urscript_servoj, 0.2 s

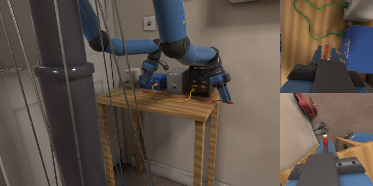R joints 10 8 74 -24 -84 94, 457 -374 31, -8 -40 -91, -98 19 0, 15. L joints -30 17 71 -22 -98 114, 484 78 75, 3 41 -91, 100 -9 0, 33. Torso joints 801. Base. Camera -493 -494 369, 80 51 -31, 52 -85 -6
servoj([0.1733, 0.1477, 1.2979, -0.4204, -1.4640, 1.6388]) # right
rq_move(215) # right
servoj([-0.5233, 0.2959, 1.2340, -0.3839, -1.7074, 1.9854]) # left
rq_move(167) # left
set_torso([0.801])
set_base([0.000, 0.000, 0.0000])

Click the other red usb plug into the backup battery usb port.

servoj([0.1734, 0.1486, 1.2966, -0.4203, -1.4638, 1.6389]) # right
rq_move(255) # right
servoj([-0.5242, 0.3253, 1.1181, -0.3804, -1.6278, 2.0182]) # left
set_base([0.000, 0.000, 0.0001])
